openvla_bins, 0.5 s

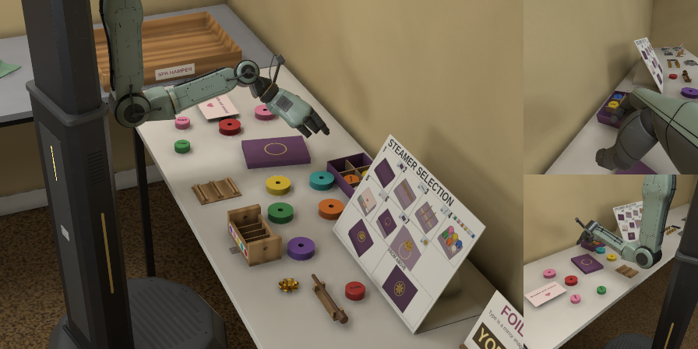R 162 -144 2518, 57 43 70, 53 47 -71, 38, tips 19 17 149, 19 96 150, 7 52 89, -13 48 80. Base. Camera 1390, 0 -83 -55

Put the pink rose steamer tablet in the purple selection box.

64 89 187 128 131 129 85 128 128 128 128 128 128 128 128 128 128 128 128 128 128 128
